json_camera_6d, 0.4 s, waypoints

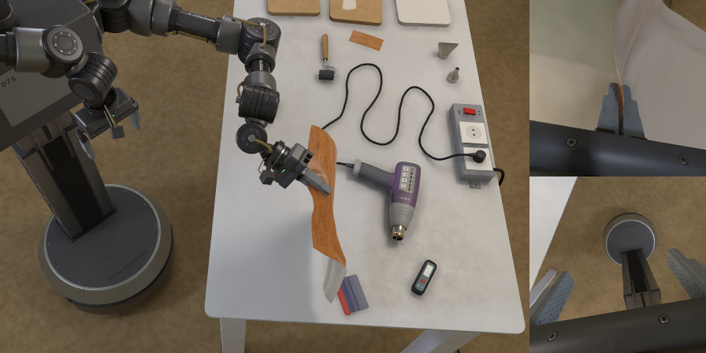R -336 -85 1255, -5 50 87, -73 57 -37, 110. L 139 32 1300, 81 58 7, -39 45 80, 2. Camera 1543, 5 -50 -87
{"right": {"position": [-0.336, -0.085, 1.255], "rotation": [0.677, 0.654, -0.338, -0.735, 0.571, -0.366], "gripper": 0.110}, "left": {"position": [0.139, 0.032, 1.300], "rotation": [-0.429, 0.682, -0.593, -0.391, 0.452, 0.802], "gripper": 0.002}}

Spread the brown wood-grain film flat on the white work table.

{"right": {"position": [-0.337, -0.085, 1.254], "rotation": [0.677, 0.654, -0.339, -0.735, 0.571, -0.366], "gripper": 0.110}, "left": {"position": [0.172, -0.050, 1.359], "rotation": [-0.387, 0.666, -0.638, -0.499, 0.430, 0.752], "gripper": 0.000}}
